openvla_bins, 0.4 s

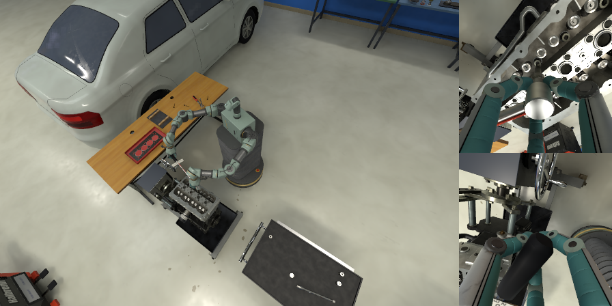R -539 42 1820, -7 64 76, 76 -46 46, 5, tips 0 -10 146, 9 5 147, -9 5 146. L -280 288 1630, -1 60 80, 65 61 -45, 15, tips 0 21 146, 12 -5 145, -12 -6 145. Base. Camera 2515, -9 -49 -87

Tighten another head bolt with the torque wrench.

129 128 129 127 128 127 1 128 128 128 128 128 128 128 128 128 128 127 128 128 128 128 46 128 128 128 128 128 128 128 128 128 128 128 128
